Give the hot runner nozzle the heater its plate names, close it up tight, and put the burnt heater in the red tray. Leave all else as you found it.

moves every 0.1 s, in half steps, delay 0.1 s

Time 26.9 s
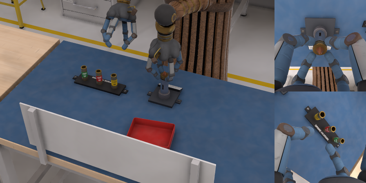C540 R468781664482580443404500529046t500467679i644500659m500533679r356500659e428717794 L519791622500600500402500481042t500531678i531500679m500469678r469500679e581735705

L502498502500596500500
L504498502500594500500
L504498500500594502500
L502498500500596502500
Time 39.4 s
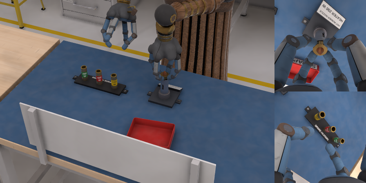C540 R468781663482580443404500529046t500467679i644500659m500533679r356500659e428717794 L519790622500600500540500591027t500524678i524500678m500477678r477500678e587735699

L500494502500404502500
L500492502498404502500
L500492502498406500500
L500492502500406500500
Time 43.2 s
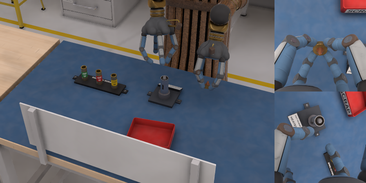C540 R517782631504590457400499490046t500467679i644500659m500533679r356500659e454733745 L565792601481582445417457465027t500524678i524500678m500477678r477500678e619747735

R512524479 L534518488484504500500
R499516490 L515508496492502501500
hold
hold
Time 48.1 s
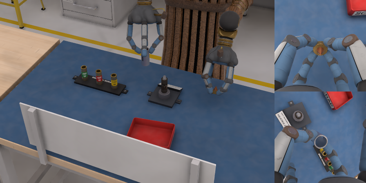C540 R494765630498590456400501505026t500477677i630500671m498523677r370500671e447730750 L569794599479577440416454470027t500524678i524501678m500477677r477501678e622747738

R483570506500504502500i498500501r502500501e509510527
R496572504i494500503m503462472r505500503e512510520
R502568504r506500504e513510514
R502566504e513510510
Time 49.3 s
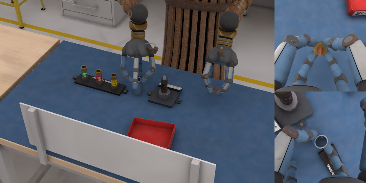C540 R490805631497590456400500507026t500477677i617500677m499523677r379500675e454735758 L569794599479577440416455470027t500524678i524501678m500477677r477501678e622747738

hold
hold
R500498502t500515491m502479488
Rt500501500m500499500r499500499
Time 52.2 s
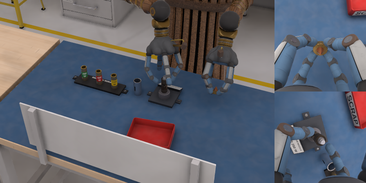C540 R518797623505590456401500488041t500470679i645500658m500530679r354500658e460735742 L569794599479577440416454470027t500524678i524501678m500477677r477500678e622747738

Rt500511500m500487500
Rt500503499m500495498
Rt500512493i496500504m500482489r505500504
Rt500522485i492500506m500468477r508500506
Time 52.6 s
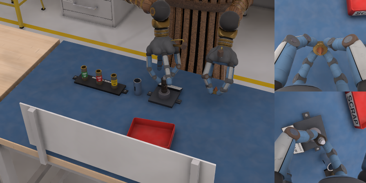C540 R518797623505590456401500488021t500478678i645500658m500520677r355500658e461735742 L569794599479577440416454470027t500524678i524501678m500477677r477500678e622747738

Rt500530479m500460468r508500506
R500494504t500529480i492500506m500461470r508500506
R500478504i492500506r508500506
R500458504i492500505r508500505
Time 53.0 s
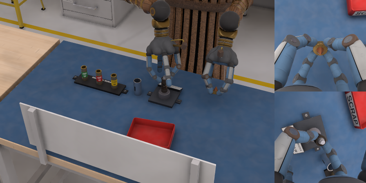C540 R518797622505590456401500488018t500480677i636500665m500518676r364500665e461735742 L569794598479577440416454470027t500524678i524501678m500477677r477500678e622747738

R500436504i492500505m501462471r508500505e486490482
R500418502i492500505r508500505e481484476
R500410502i492500505r508500504e483482474 Li457501467m499541468r543503467
R500410502i491500505r508500504e485482470
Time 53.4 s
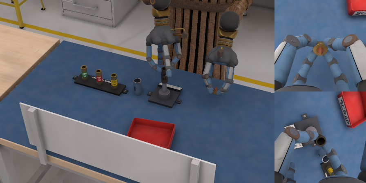C540 R518779623505590456401500488018t500480677i624500673m499518676r375500672e457732739 L569794599479577440416454470027t500524678i524501678m500477677r477500678e622747738

R499412492r507500504e485478458
R495418477500502500500e484472448
R486444446500504500500i496500501r505500503e488464434
R478474417500504500500e492458427
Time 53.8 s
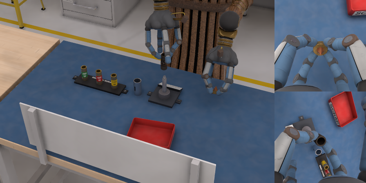C540 R517763616504590457400500490018t500480677i618500676m499518676r382500676e454726728 L569794599479577440416454470027t500524678i524501678m499477677r477501678e622747738

R475492402500504500500e497456425 Li457502468m501541469r543501467
R473498400498506500500e503454426
R473496400498506500500e506454428
R471496402498506500500e510452429
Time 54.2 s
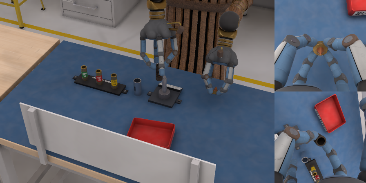C540 R512762596502590457400500494018t500480677i615500677m499518676r384500677e454718715 L569794598479577440416455470027t500524678i524501678m500477677r477501678e622747738

R473498402496506500500e516450431
R473504404496506500500e522452436
R474524414e529460443
R478546429498504500500e536472454
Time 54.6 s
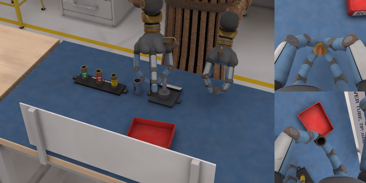C540 R506763574501590457400500498018t500480677i615500677m499518676r384500677e458707699 L569794599479577440416455470027t500524678i524501678m500477677r477501678e622747738

R485570456e536490472
R490584481e533506490
R494590497e532514500
R496584504e530514500
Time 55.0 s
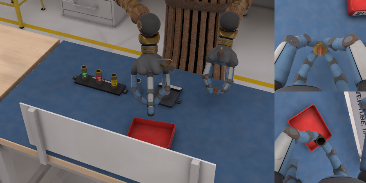C540 R503782565501590457400500500018t500480677i615500677m499518676r385500677e467705692 L569794598479577440416454470027t500524678i524501678m500477677r477501678e622747738

R495566505e524510499
R497546506e518506498
R497524506e512502497
Re506498497
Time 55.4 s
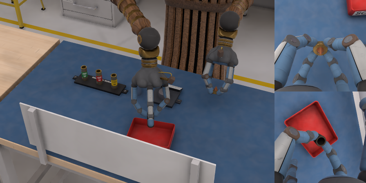C540 R503792565500590457400500500018t500480677i615500677m499518676r385500677e470707693 L569794599479577440416454470027t500524678i524501678m500477677r477501678e622747738

hold
Rm502463472
hold
hold
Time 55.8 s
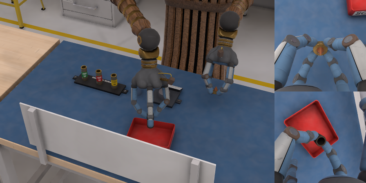C540 R503793565500590456400500500018t500480677i615500677m500518676r385500677e470707693 L569794599479577440416454470027t500524678i524501678m500477677r477501678e622747738

R500518504
R500540504
R500548504
R500542502
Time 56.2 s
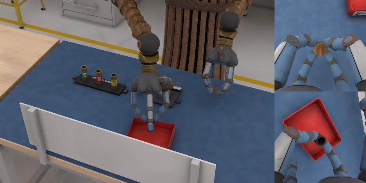C540 R503799565500590457400500500018t500480677i615500677m500518676r385500677e472707692 L569794599479577440416454470027t500524678i524501678m500477677r477501678e622747738

R502532504
R499520506
R500508504
hold
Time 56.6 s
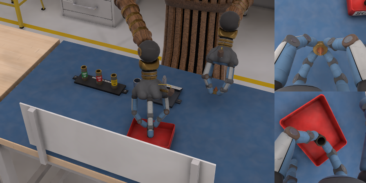C540 R503806565500590457400500500018t500480677i615500677m500518676r385500677e477708691 L569794598479577440416454470027t500524678i524501678m500477677r477501678e622747738

hold
R500498504t500522486m500471481
Rt500508496m500489495
R500498504500498502500t500499500m500501500
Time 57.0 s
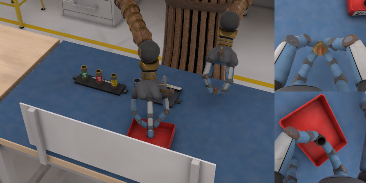C540 R503806565500590456400500500019t500480677i615500677m500519677r385500677e477708691 L569794599479577440416454470027t500524678i524501678m500477677r477501678e622747738

Rt500499500
R500498504500500500500t500499499m500501499
R499492506500502498500t500498499m500501499
R499476506t500495500i507500497m500506500r493500497
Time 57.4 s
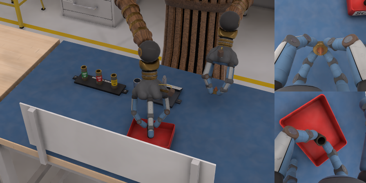C540 R503806565500590457400500499024t500477677i615500677m501521677r385500677e477708692 L569794598479577440416454470027t500524678i524501678m500477677r477501678e622747738

R499456508t500493501i518500490m500509501r483500491e477494503
R501438510t500495502i518500490m500508502r477500486e467492506
R499426512i516500490r480500487e467494508
R494422515500500500500t500499501i512500492r486500490e467496510
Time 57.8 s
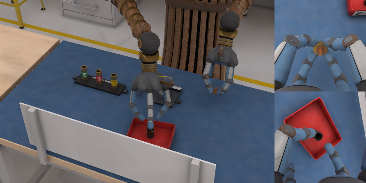C540 R503795566500590456400500500038t500471678i632500668m501529678r366500667e471708694 L569794599479577440416454470027t500524678i524501678m500477677r477501678e622747738

R486424520i510500492r492500494e462496516
R463448538500502500500i507500494e456510533
R439476555i505500496r498500498e450524552
R426492568500504500500e450532567 Lt500468479i457503468m501540470
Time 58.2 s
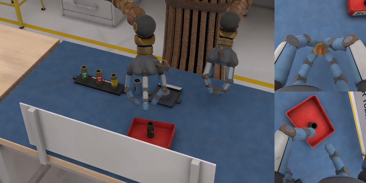C540 R497782573500590456400500500040t500470679i644500659m501530678r356500659e462710700 L569794598479577440416454470027t500524678i524501678m500477677r477501678e622747738

R419496571e453534573
R419500571500502500500e459532576
R421500571500504500500e465530576
R427500576e473530579
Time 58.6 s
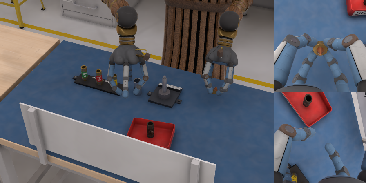C540 R480781588499589455400500503040t500470679i646500657m501530678r354500658e451718717 L569794599479577440416454470027t500524678i524501678m500477677r477500678e622747738

R430502580500504500500e478530582
R432502583
R436500585
R440500586502504502500e498526582
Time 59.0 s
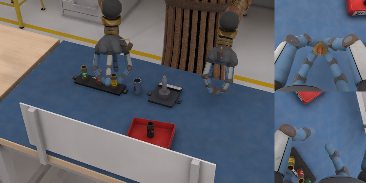C540 R463781607498589454400500505040t500470679i646500658m501530678r354500658e446728743 L569794599479577440416454470027t500524678i524501678m500477677r477500678e622747738

R444500586e515530580
R450500585502502500500e541538577
R454502583502502500500e574548569
R459502576e596548554
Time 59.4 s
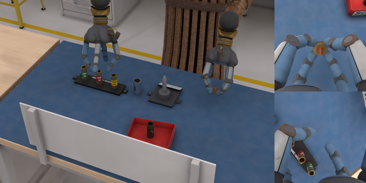C540 R452781624497588453400500506040t500470679i646500658m501530678r354500658e451734757 L569794599479577440416454470027t500524678i524501678m500477677r477500678e622747738

R466502568502504500500e604542536
R468502565e613534519 Li457501468m499540470r543503467
R470502563e623528502
R471500561502502502500e622518488
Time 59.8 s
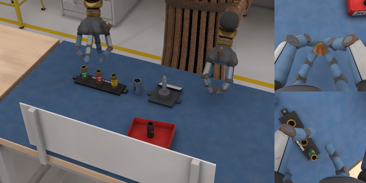C540 R444781638497588453400501508040t500470679i646500658m501530678r354500658e476744767 L569794599479577440416454470027t500524678i524501678m500477677r477500678e622747738

R473500559e607510480
R470502565502504500500e589502482
R463504578e578498485
R463516578502502500500e555498496
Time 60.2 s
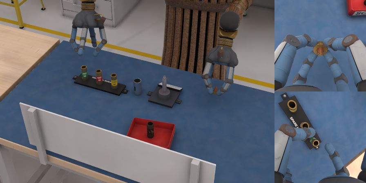C540 R436781654496588453400500509040t500470679i646500658m501530678r354500658e507746761 L569794598479577440416454470027t500524678i524501678m499477677r477501678e622747738

R467538555e524500505
R479554526e507500505
R489550507e500500504
R496534498e496502504
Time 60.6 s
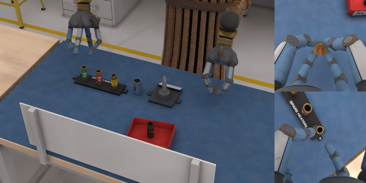C540 R431790661496588453400501510040t500470679i646500658m501530678r354500658e511746762 L569794599479577440416454470027t500524678i524501678m499477677r477501678e622747738

R500514496500502502500e496502502
hold
R504498502
R502498504500500500500
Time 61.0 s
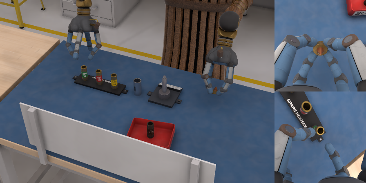C540 R430793660495588453401500511040t500470679i646500658m501530678r354500658e511746762 L569794599479577440416455470027t500524678i524501678m499477677r477501678e622747738

R502504500
R501520490 Li457502468m501540471r544501467
R502532484
R502536482
